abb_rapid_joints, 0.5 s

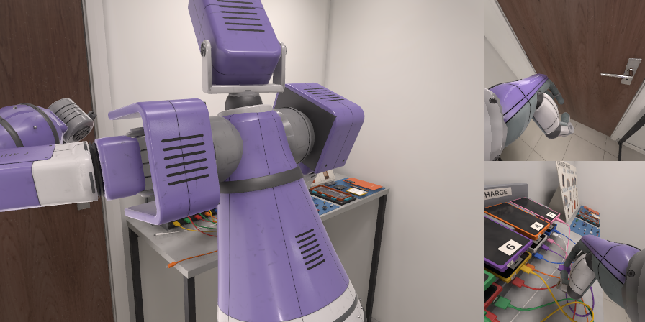R joints 35 5 -10 108 -33 -114 84, 472 -259 952, 24 2 -97, 4 -100 -2, 1, tips 18 35 106, 19 57 108, 7 45 63, -10 44 56. L joints 93 76 -68 140 54 -93 111, 420 261 1132, 24 -25 -94, -71 -71 0, 12, tips 18 -28 106, 18 -66 108, 6 -44 74, -10 -40 66. Torso joints 504. Base. Camera -469 435 1428, 74 -62 -27, -64 -77 1
T_ROB_R: MoveAbsJ [34.9,4.8,-10.0,108.3,-32.8,-114.3,84.1], vmax, fine, tool0;
T_ROB_R: g_MoveTo 0.9;
T_ROB_R: Set_thumb [18.4,34.8,106.0];
T_ROB_R: Set_index [18.5,56.6,107.7];
T_ROB_R: Set_middle [6.7,44.9,63.1];
T_ROB_R: Set_ring [-10.0,43.6,55.9];
T_ROB_L: MoveAbsJ [92.6,75.5,-67.8,139.6,54.3,-92.7,111.3], vmax, fine, tool0;
T_ROB_L: g_MoveTo 12.1;
T_ROB_L: Set_thumb [17.7,-27.7,106.0];
T_ROB_L: Set_index [17.5,-65.9,108.1];
T_ROB_L: Set_middle [6.4,-43.6,73.9];
T_ROB_L: Set_ring [-10.1,-39.9,65.7];
Set_torso [503.6];
Set_base [0.0,0.0,0.0];

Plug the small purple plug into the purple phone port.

T_ROB_R: MoveAbsJ [44.1,1.2,-10.1,92.6,-34.4,-109.7,88.7], vmax, fine, tool0;
T_ROB_R: g_MoveTo 0.2;
T_ROB_R: Set_thumb [19.4,44.9,102.0];
T_ROB_R: Set_index [20.5,46.6,101.7];
T_ROB_R: Set_middle [6.7,44.8,63.2];
T_ROB_R: Set_ring [-10.0,43.7,55.9];
T_ROB_L: MoveAbsJ [92.7,75.6,-67.7,139.7,54.3,-92.7,111.3], vmax, fine, tool0;
T_ROB_L: g_MoveTo 12.5;
T_ROB_L: Set_thumb [17.8,-27.3,106.7];
T_ROB_L: Set_index [17.5,-66.1,107.4];
T_ROB_L: Set_middle [6.4,-43.8,74.1];
T_ROB_L: Set_ring [-10.1,-39.9,65.8];
